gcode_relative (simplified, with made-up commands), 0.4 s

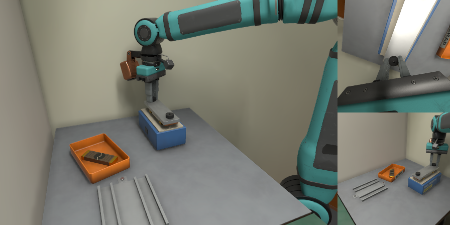R 591 -136 114, 0 0 -100, 40 92 0, 24. Camera 436 609 402, 12 -90 -42, -99 -13 0

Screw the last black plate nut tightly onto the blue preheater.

G91 G1 X-0.3 Y0.9 Z3.8 A0.0 B-0.1 C0.2 S44.1
